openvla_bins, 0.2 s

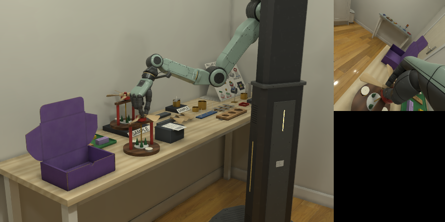R -112 9 1970, 5 96 26, -63 23 -74, 0, tips 20 42 148, 22 67 150, 8 54 76, -14 52 67. Base. Camera 735, 0 -96 -27

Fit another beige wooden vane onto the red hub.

128 133 129 128 128 128 0 128 128 128 128 128 128 128 128 128 128 128 128 128 128 128
